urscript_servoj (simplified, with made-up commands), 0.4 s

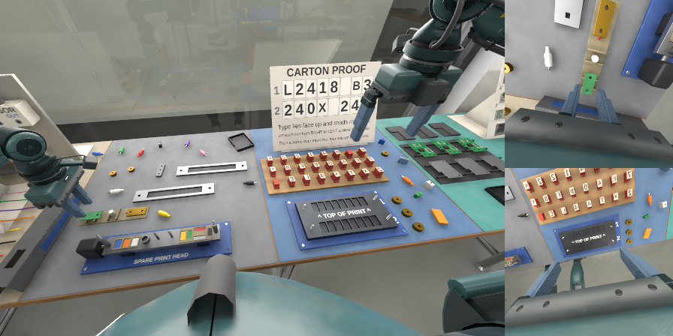R joints 109 67 -87 109 -76 107 -135, 399 -319 1075, 0 0 -100, 0 -100 0, 110. L joints 83 65 -95 91 87 -79 -64, 468 392 858, -1 1 -100, -100 0 1, 31. Torso joints 371. Base. Head -8 45. Camera 110 -11 1301, 70 -10 -71, -14 -99 0
right: servoj([1.8987, 1.1673, -1.5160, 1.9082, -1.3233, 1.8606, -2.3592])
right: rq_move(0)
left: servoj([1.4528, 1.1362, -1.6629, 1.5820, 1.5183, -1.3865, -1.1189])
left: rq_move(184)
set_torso([0.371])
set_base([0.000, 0.000, 0.0000])
set_head([-0.1408, 0.7849])

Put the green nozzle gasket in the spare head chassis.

left: servoj([1.4177, 1.1199, -1.6712, 1.5683, 1.5036, -1.3464, -1.1124])
